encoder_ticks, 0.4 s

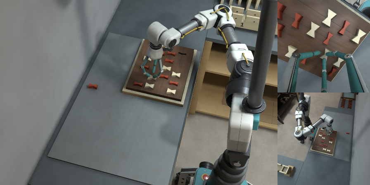R joints 101 72 -84 130 95 -95 -31, 491 -306 871, 2 1 -100, 2 100 1, 22, tips 0 -21 200, 11 9 198, -14 10 199. Torso joints 227. Base. Camera 254 930 2259, 15 -61 -78, -96 -27 2
3199,2866,1094,3528,3127,970,1700,22,0,-21,200,11,9,198,-14,10,199,227,0,0,2048

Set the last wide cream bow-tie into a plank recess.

3213,2816,1108,3489,3149,934,1679,50,0,-21,200,35,20,205,-29,15,205,226,0,0,2048
